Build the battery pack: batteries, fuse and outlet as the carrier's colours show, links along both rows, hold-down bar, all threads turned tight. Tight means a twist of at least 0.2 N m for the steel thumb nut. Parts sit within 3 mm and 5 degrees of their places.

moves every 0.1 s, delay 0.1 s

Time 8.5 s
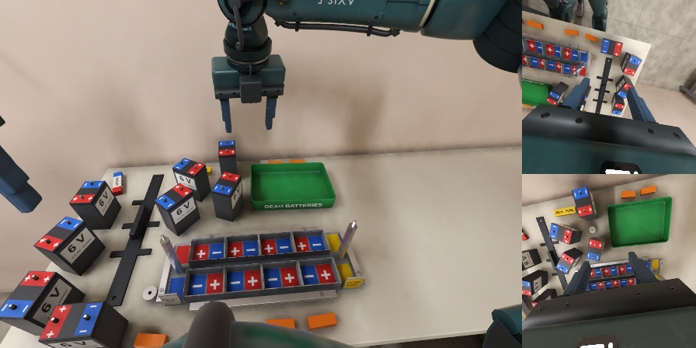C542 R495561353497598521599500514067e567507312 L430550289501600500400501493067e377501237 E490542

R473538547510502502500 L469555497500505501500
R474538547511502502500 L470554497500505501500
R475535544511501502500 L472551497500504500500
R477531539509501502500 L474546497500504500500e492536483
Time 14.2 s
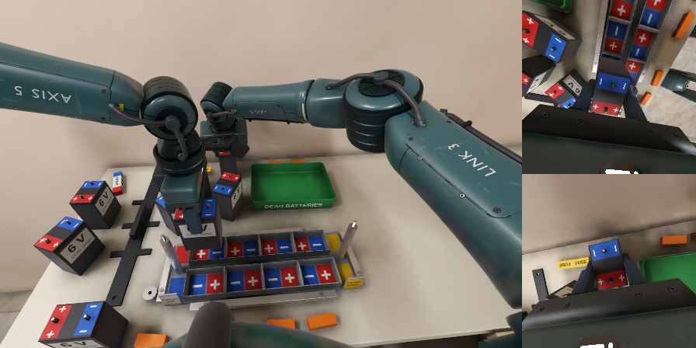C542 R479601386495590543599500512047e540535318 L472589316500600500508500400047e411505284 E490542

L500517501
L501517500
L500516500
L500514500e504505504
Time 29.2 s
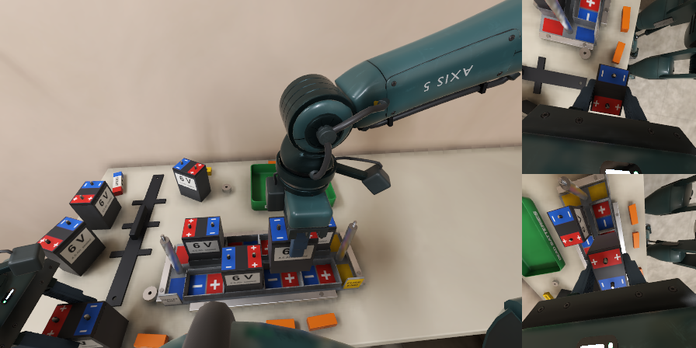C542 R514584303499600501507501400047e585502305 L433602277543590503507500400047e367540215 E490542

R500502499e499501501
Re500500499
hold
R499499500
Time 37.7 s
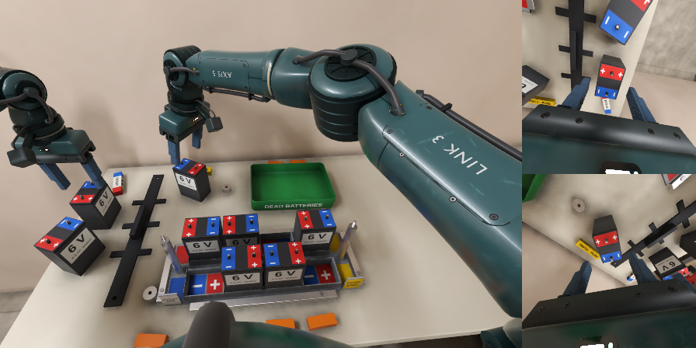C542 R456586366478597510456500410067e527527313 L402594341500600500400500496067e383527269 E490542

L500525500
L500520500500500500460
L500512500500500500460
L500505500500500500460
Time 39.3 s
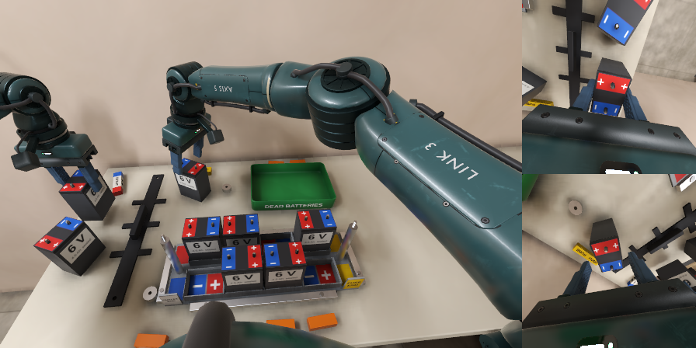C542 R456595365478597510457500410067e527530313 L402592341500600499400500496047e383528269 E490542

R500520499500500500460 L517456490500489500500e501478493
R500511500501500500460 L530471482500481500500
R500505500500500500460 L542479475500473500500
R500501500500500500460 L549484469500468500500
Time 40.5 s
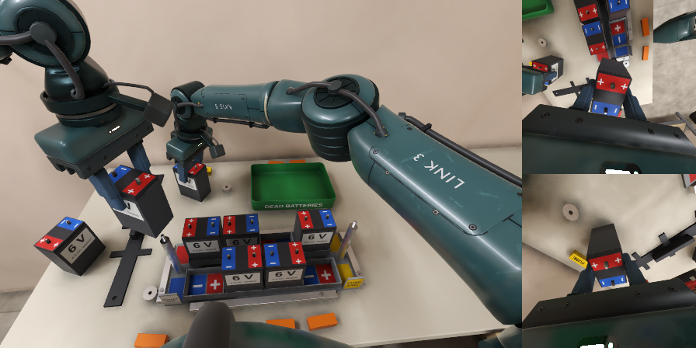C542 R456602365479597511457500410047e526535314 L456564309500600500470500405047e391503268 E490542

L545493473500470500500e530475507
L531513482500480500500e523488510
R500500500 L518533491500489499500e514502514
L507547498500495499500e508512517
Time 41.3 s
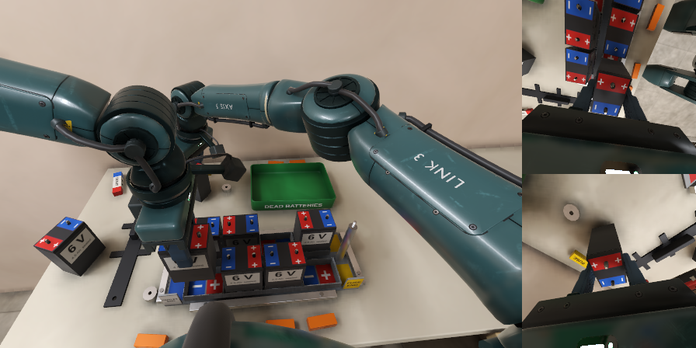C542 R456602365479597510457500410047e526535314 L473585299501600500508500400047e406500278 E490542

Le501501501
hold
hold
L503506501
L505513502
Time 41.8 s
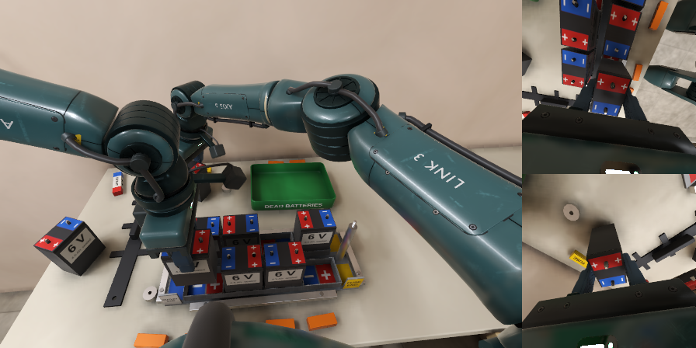C542 R456602365479597511457500410047e526535314 L473588299501600500508500400047e406501280 E490542

L505518501499500500500
L502517500
L500518499
L500517500
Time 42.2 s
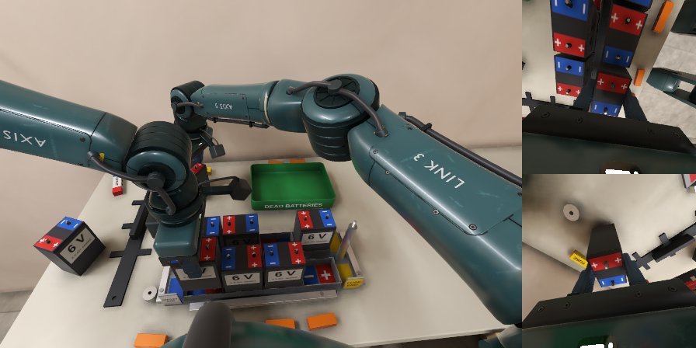C542 R456602365479597511457500410047e526535314 L474595299501600499508499400047e409505283 E490542

L500515500
L500512500
L500506500
hold
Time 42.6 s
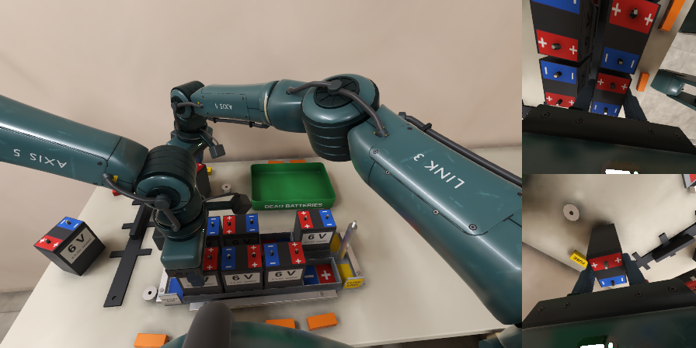C542 R456602365479597511457500410047e526535314 L474602299501600499508499400047e410509286 E490542

hold
R500487500 L500502500500500500510
R501473499 L500501500
R506459496500499501500 L500499500
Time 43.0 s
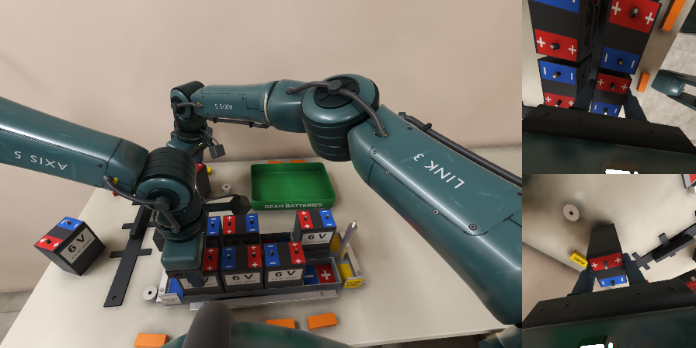C542 R456601365479597510457500410047e526535314 L474602299501600500508500400051e410509286 E490542

R514455490501497500500 L500495499
R526463481501495500500 L500486499e500491495
R536474472500493501500e553464505 L500474499e496484490
R545480465500492501500e561467501 L497459500500498500500e490480483
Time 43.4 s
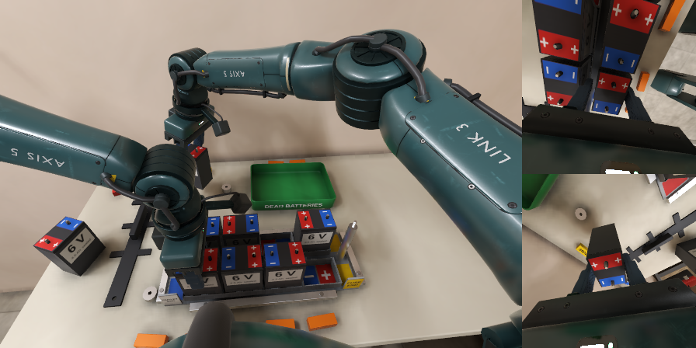C542 R462586361478597510460501408047e537522315 L474600299501600500508499400057e410507285 E490542

R549478462500491500500e562471496 L490449501500495500510e483479476
R551478460500490500500e561475491 L473454505500487500500e472483469
R551478460500489500500e560479486 L455469509500478500500
R551479460500490500500e559484482 L442489511500471500500
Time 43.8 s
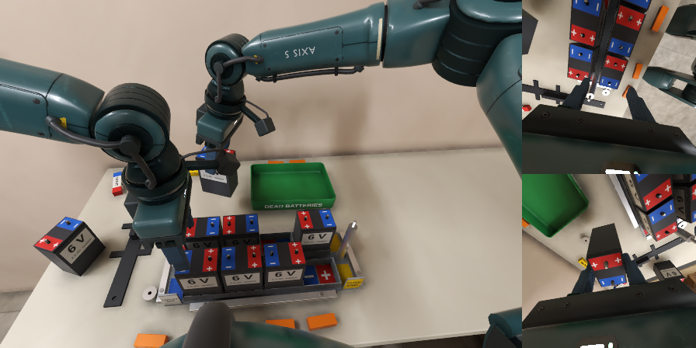C542 R481578345477597507472500404047e562510314 L469582300501600500517500401067e403499275 E490542

R551479460500490500500e558489479 L438503512500469501500
R552479460499490500500e557493475 L437510513500468501500
R552479460499490500500e556498472 L437512514500468501500e465528472
R552479460500490500500e556503468 L435513514500468501500e465538473
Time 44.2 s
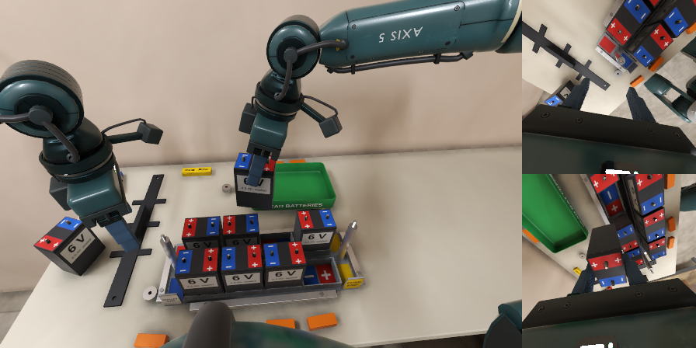C542 R499572331476597504485500401047e586505306 L448580305501600500551500414067e387503261 E490542

R551479460500489500500e554507465 L435513513500468501500e471537474
R548481463500490500500e548512464 L439512512500469501500e479530477
R545486466500491500500e543516465 L443511512500471501500
R532505475500494500500e531519475 L455509510500478501500
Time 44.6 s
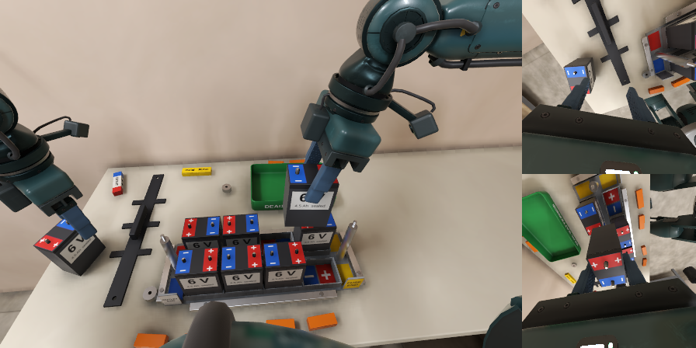C542 R522563312475597500501500400047e608508291 L418585311501600500587499451067e375517250 E490542

R520527484499496500500e520521487 L469506507500485501500
R509545493e509520499 L484504503500492501500
R503550498e503518506 L494501502
R500543499e499513508
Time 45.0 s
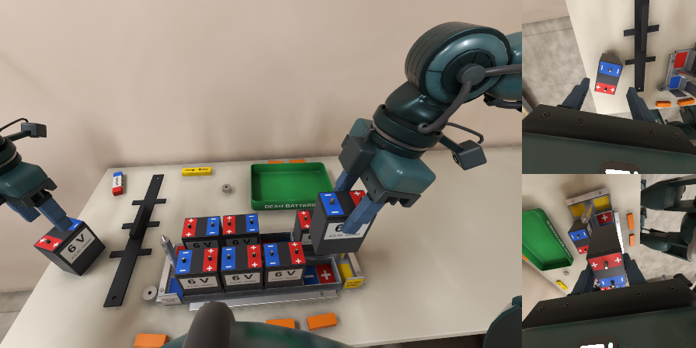C542 R532573304475597498507500400047e617516285 L404588313500600500596500473067e372520246 E490542

R500529500e499508505 L500500500500500500500
R500514500
hold
hold
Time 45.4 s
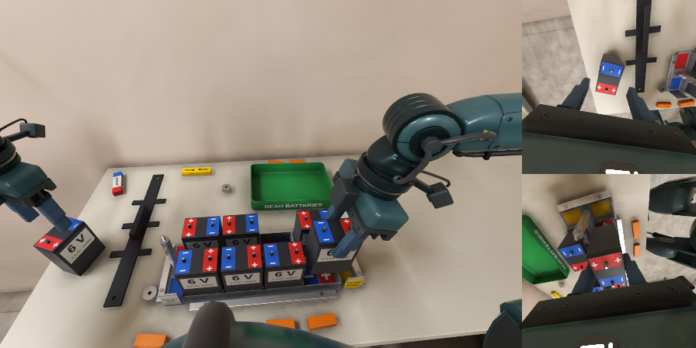C542 R532587304476597497507499400047e617520288 L404588314500600500596500473067e372520247 E490542

L500500500
R499498500 L500501500
R497504500 L500509500
R494512499501500501500 L500519500500501500500e498510502
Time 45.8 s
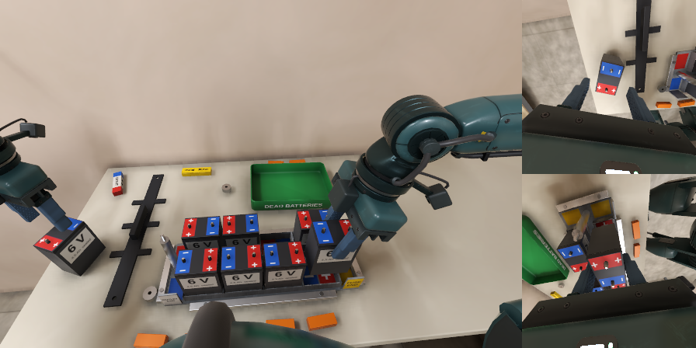C542 R532587304476597498507499400047e617520288 L404588314500600500596500473067e372520247 E490542

R495516499 L500526500e498517505
R498516499 L500528500
R500517500 L500526500
R500517500 L500520500500500500460
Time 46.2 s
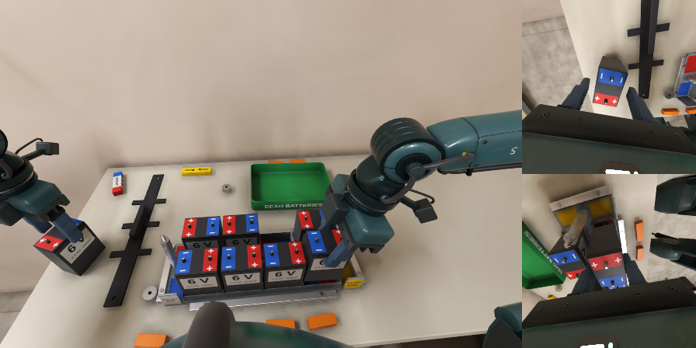C542 R530594304475597498507500400047e615522291 L404598314500600500596500472067e372525248 E490542

R500515500 L500513500500500500460
R499513500 L500506500500500500460
R499507500 L500501500500500500460
L500499500500500500460
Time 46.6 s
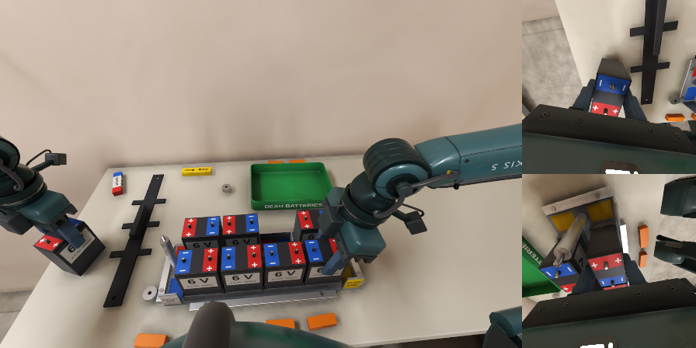C542 R530601304476597498508500400047e614525293 L404604314500600500596500472047e372527249 E490542

L500499500500500500490
L500499500500500500490
L500499500501500500490
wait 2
L500500500500500500500
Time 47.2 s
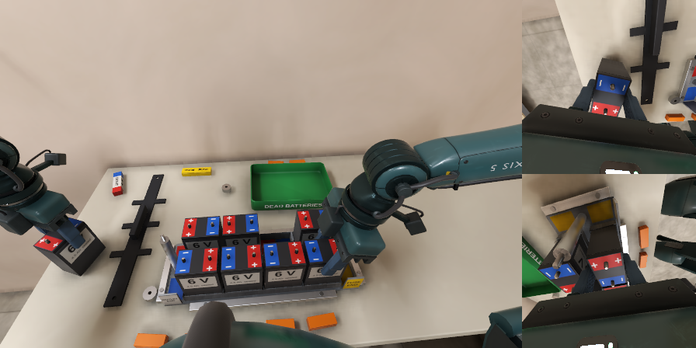C542 R530601304476597498508500400047e614525293 L404604314500600500596500472047e372527249 E490542

hold
R499501500500500500510 L500493500
L500481500
R500500500 L500463501
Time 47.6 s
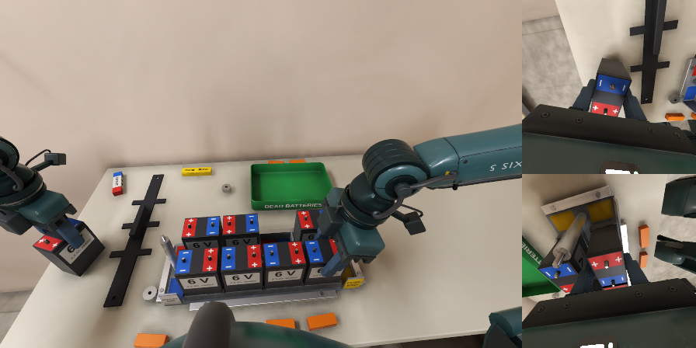C542 R530602304476597498508500400056e614525293 L404603313500600499596500472047e372527249 E490542

R502498500 L500445500
R501492500 L501435500e502480493
R501480500 L501431500e504477495
R501468505501497499500 L508434500500503500500e506478500
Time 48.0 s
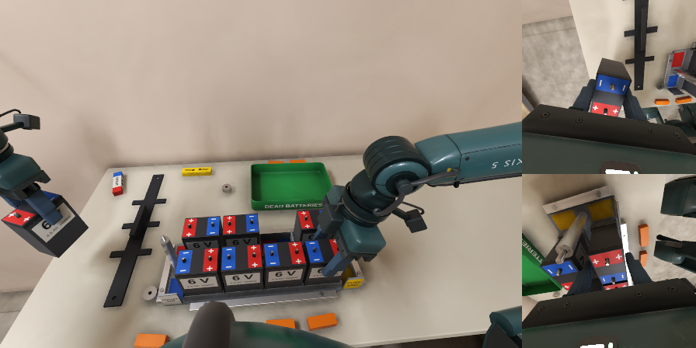C542 R530599304476597498508500400057e614525293 L404581314500600500596500472047e372522246 E490542

R502459517501491497500 L521439501500507500500e510477508
R502464533501483495500 L537454502500512500500e514476516
R502484549501475493500 L552476503500517501500e518479524
R502504560503469492500 L562494504500520501500e521483530
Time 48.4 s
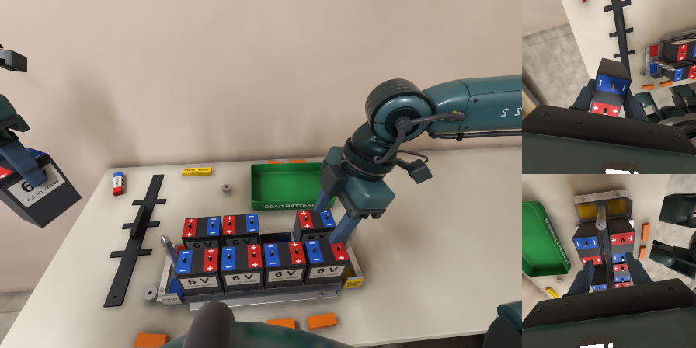C542 R531585314481598496524501403057e613519292 L415560314500600500592500461047e376513249 E490542

R502515564504468491500 L566504504500521500500e524486534
R502519565506468491500 L566507504500521499500e528488536
R502520564507468492500 L565508503500521500500e532490537
R502521566508467493500 L566508504500522500500e537491538
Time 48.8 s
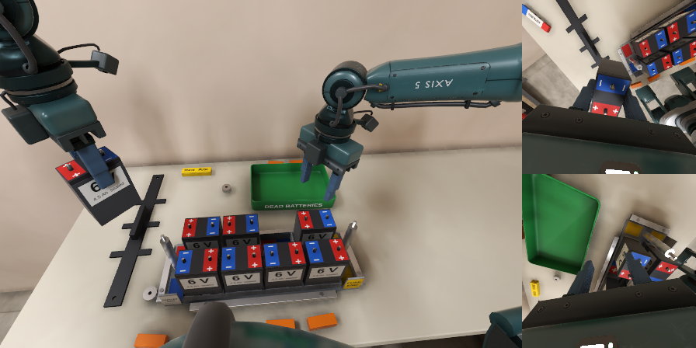C542 R532590340496600496565500424057e599518304 L442562316500600500576500435047e386507262 E490542

R502520567509468494500 L567507504500522500500e541494538
R501520567510468496500 L566507504500521499500e544497536
R500520567511468497500 L566508504500521500500e548499534
R500520565511469497500 L565508504500521500500e551501531
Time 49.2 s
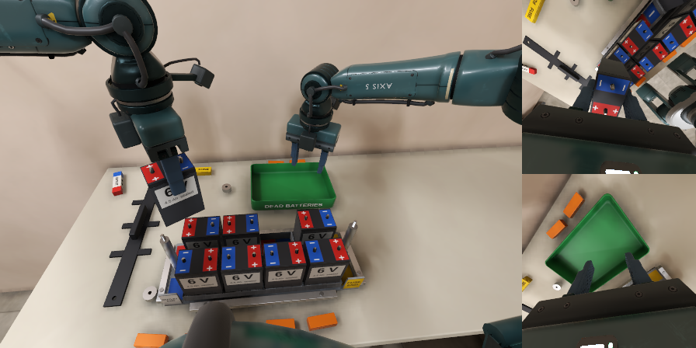C542 R533598368503600508592501461057e585524313 L469565317500600500552500415047e402504278 E490542

R500519562511470498500 L566507504500521500500e554504528
R500516554510474499500 L564507504500521499500e554506524
R500512540508481500500 L561506504500520499500e553508519
R500508525506488500500 L551505504500517500500e547508513
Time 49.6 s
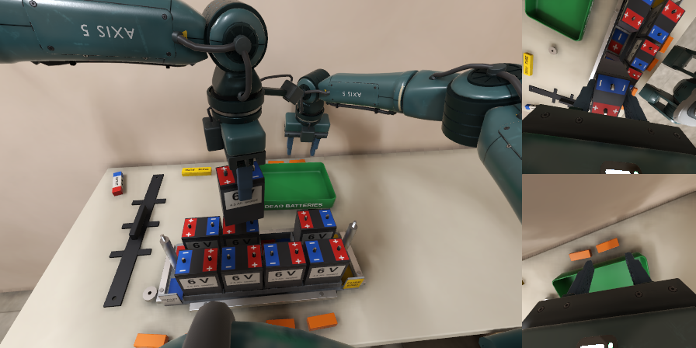C542 R533605391500598521600501499057e573533318 L496569318499600499524499403047e425506290 E490542

R500504512 L539503503501512500500e536507508
L524501502501507499500e522504504
L510499501500503499500
L501498501500501500500
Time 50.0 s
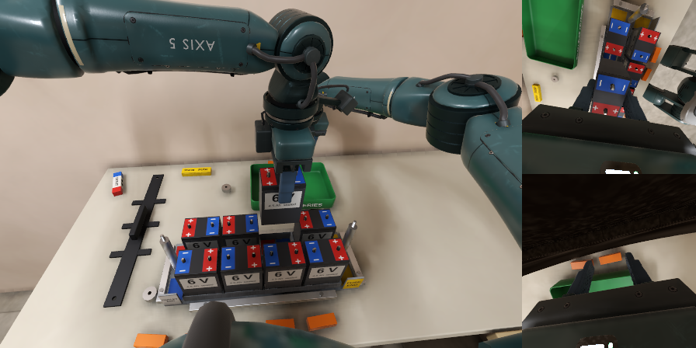C542 R532606396498597524600500507057e570537319 L511571319499600500509500400047e440509294 E490542

hold
hold
L499507501
L499518501
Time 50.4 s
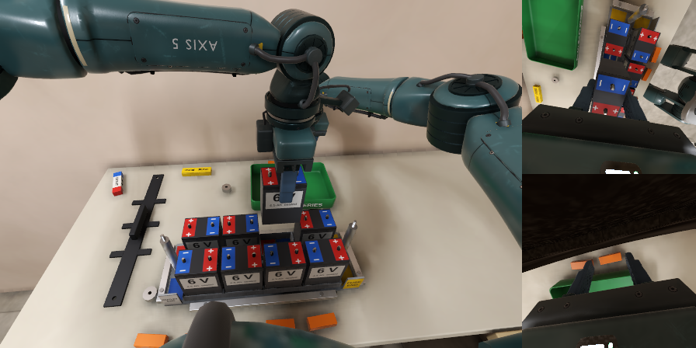C542 R533606396498597525600500506057e570537319 L511572319499600500508500400047e441509294 E490542

L499531501
L500538500
L499539500
L500532500
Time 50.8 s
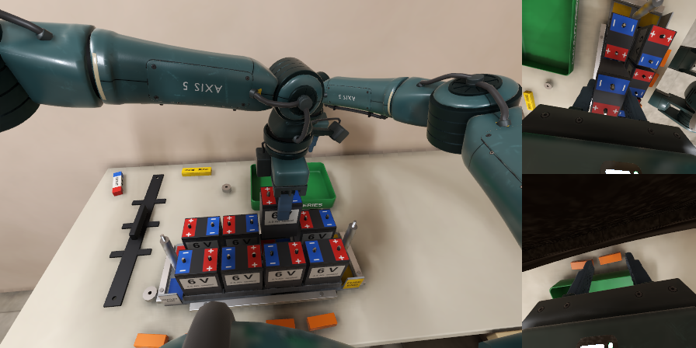C542 R533606396498597525600500506057e570537319 L510586320499600500508500400047e441514296 E490542

L500516499
L500504499
hold
hold
L500504499
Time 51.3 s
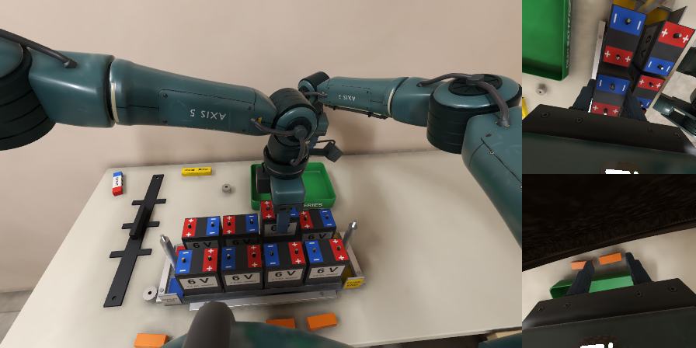C542 R533606396498597525600500506057e570537319 L510593320499600500508500400047e441519298 E490542

L500510498
L500515498
L500516500
L500514500
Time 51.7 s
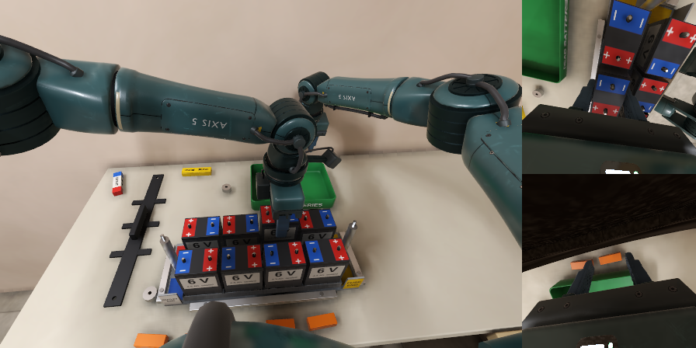C542 R533606396498597525600500506057e570537319 L510596319499600500508500400047e442521298 E490542

L499512500
L500505500
hold
L500500500
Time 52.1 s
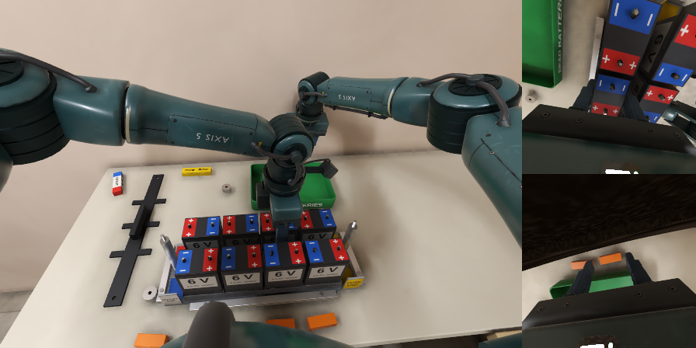C542 R533606396498597525600500506057e570537319 L510602320499600500508500400047e442524299 E490542

hold
L500502500500500500510
L500501500
L500500500
L500498500
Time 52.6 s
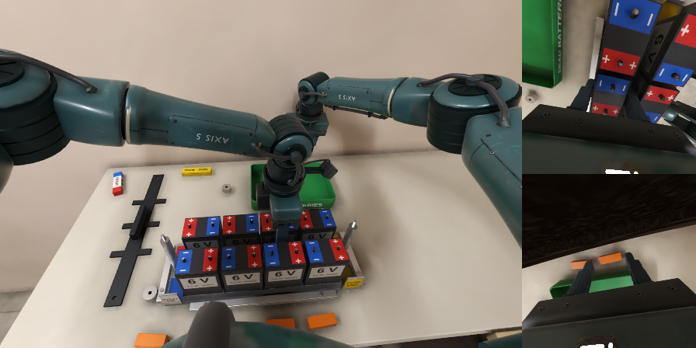C542 R533606396498597525600500506057e570537319 L510603320499600500508500400056e442524299 E490542

L500496500
L499486500
L498474501501499500500
L493462508501494498500e490478494
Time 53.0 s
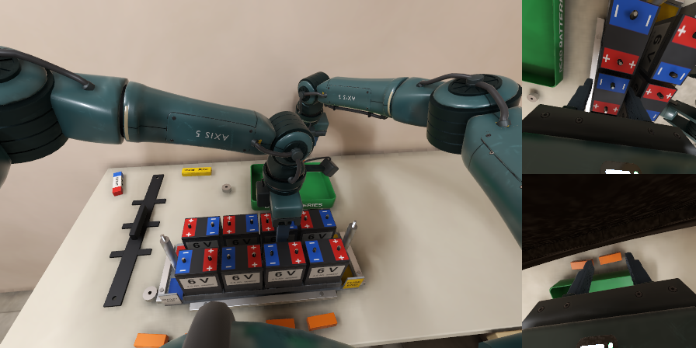C542 R533606396498597525600500506057e570537319 L510600320499600500508500400057e442523299 E490542

L485459518501488496540
L473473531501479494540
L465494541502472492540
L461511546503469491540
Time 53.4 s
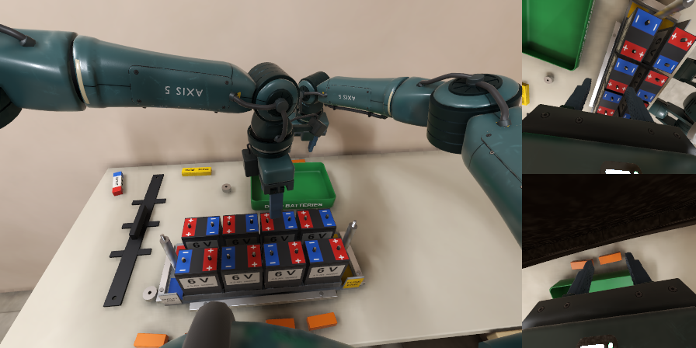C542 R533606396498597525600500506057e570536319 L504586327504600502525501403067e434515296 E490542

L460517547505469491533
L459519548506468492500
L459519548506468493500
L459518549507468494500
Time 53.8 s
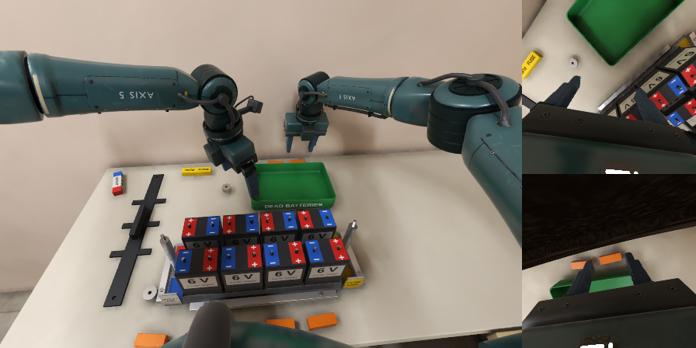C542 R533606396498597525600500506057e570536319 L488591346514598512565500424103e422521295 E490542

L459518548508469495500e491510499
L459518547509469496500e496509500
L457518548510469497500
L459517545509471498500
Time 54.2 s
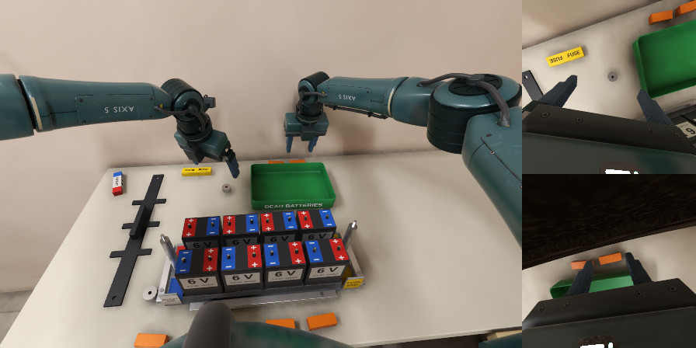C542 R533606396498597525600500506057e570536319 L470599366512595529592500461109e417526295 E490542

L463515541509474498500
L472511531507479499500
L481508522505486500500
L491504511503493501500
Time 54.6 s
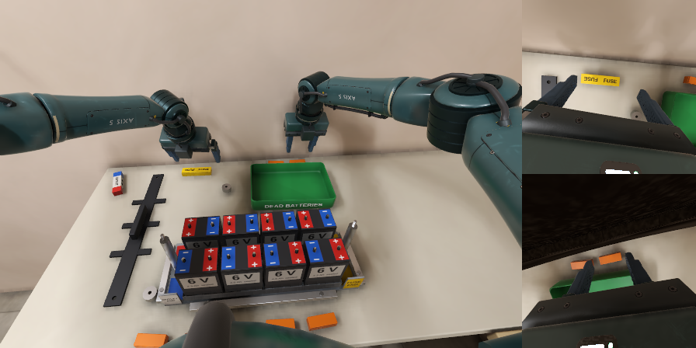C542 R533606396498597525600500506057e570536319 L454605383501591542600500498109e420532296 E490542

hold
hold
L501499500500500500500
hold
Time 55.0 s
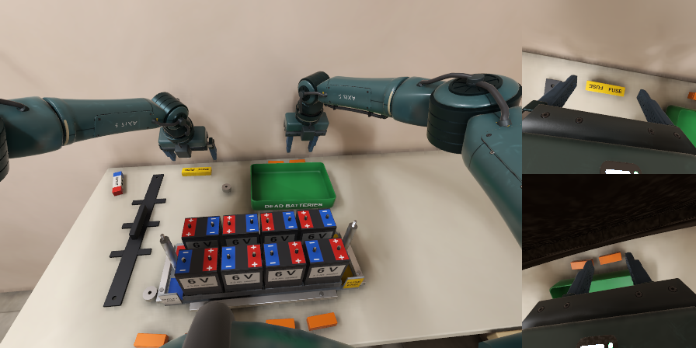C542 R533606396498597525600500506057e570536319 L452606385498590544600500504109e422533297 E490542

L500502500
L499514499499499500500
L499526498
L500531498499499499500
L500527499500499499460
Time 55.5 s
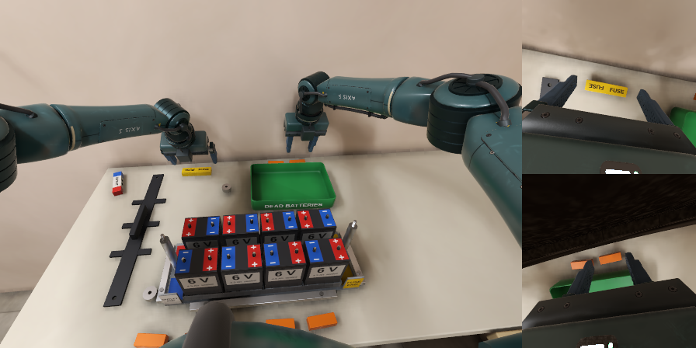C542 R533606396498597525600500506057e570536319 L452612385498590543600500505109e422536298 E490542

L500517500501500500460
L500507500500500500460
L500501500500500500500
hold
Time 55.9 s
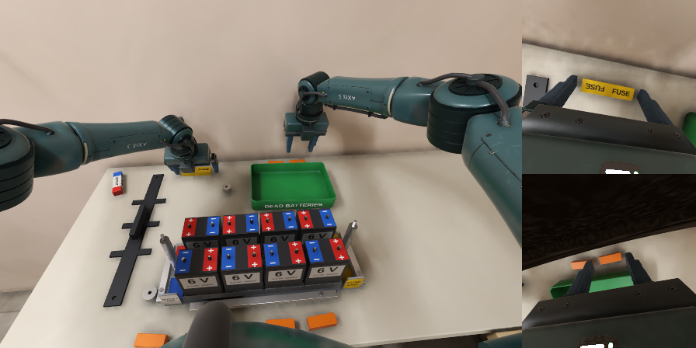C542 R533606396498597525600500506057e570536319 L452619385498590544600500506109e424541298 E490542

L500500500500500500460
L499500500500500500460
L500500500500500500460
L500500500500500500490
